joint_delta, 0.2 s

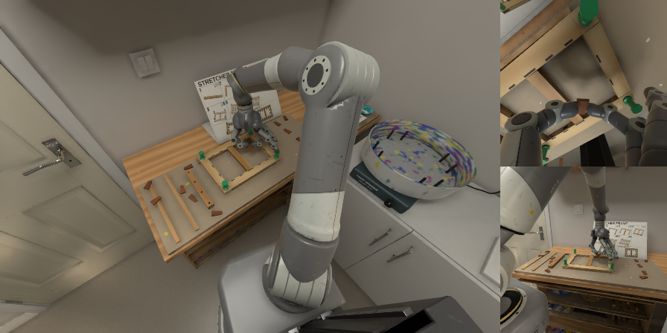R joints 37 33 41 96 -50 82 100, 578 -83 82, -14 -7 -99, -35 -93 11, 12, tips 0 -20 158, 30 109 169, 0 15 160, -30 108 169. Torso joints 707. Camera 12 130 690, 59 -22 -78, -35 -94 0

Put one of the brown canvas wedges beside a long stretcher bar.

R525445564606500417441488t500502498i500500500m500497498r500500500
